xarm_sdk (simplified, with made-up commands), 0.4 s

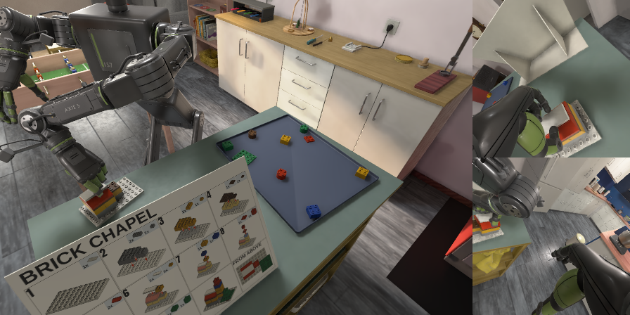R 379 -131 226, 0 0 -100, 100 0 0, 96, tips 15 -12 123, 21 106 124, 4 106 125, -13 107 122, -28 104 102. L 512 113 77, -5 6 -100, -40 -92 -3, 16, tips 17 -25 107, 17 -67 108, 6 -45 63, -10 -43 56, -22 -42 51. Base. Camera 859 588 626, -71 -16 -69, -22 98 1
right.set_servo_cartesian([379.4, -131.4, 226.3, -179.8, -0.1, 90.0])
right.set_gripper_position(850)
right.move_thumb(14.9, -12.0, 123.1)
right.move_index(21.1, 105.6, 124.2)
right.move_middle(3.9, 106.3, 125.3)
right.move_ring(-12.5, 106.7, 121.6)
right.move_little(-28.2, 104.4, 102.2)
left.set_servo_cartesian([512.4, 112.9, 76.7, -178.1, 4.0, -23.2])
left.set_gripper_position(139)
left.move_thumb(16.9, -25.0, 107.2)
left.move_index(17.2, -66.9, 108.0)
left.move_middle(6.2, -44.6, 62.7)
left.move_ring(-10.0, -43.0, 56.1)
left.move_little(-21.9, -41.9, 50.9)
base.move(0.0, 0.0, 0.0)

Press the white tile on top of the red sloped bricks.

right.set_servo_cartesian([379.1, -131.5, 226.3, -179.8, 0.0, 90.0])
left.set_servo_cartesian([511.8, 112.7, 72.2, -178.1, 4.0, -23.2])
left.set_gripper_position(4)
left.move_thumb(17.9, -34.0, 103.2)
left.move_index(18.5, -58.9, 104.7)
left.move_middle(6.3, -44.7, 62.6)
left.move_ring(-10.1, -42.9, 55.9)
left.move_little(-21.2, -41.0, 51.5)
